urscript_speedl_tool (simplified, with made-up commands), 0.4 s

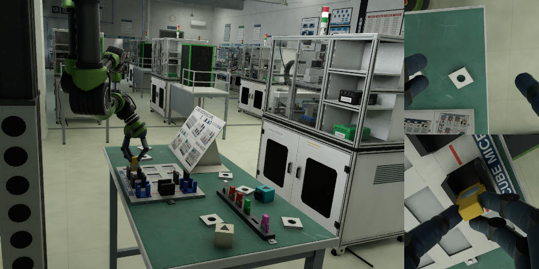R -244 441 1308, 0 100 -1, -100 0 3, 8, tips 0 -16 145, 12 15 146, -12 4 145. L -425 272 1730, 0 100 0, -21 0 98, 84, tips 0 52 146, 12 -50 147, -12 -50 147. Base. Camera 530, 2 24 97, 100 -7 0

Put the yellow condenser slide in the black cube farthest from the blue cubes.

right: speedl(in_tool([0.000, 0.000, 0.046, 0.00, 0.00, 0.00]), a=5)
right: rq_move(255)
right: set_thumb([0.000, 0.000, 0.000])
right: set_index([0.000, 0.000, 0.000])
right: set_middle([0.000, 0.000, 0.000])
left: speedl(in_tool([0.000, 0.000, 0.000, 0.00, 0.00, 0.00]), a=5)
left: rq_move(84)
left: set_thumb([0.000, 0.000, 0.000])
left: set_index([0.000, 0.000, 0.000])
left: set_middle([0.000, 0.000, 0.000])
set_base([0.000, 0.000, 0.000])
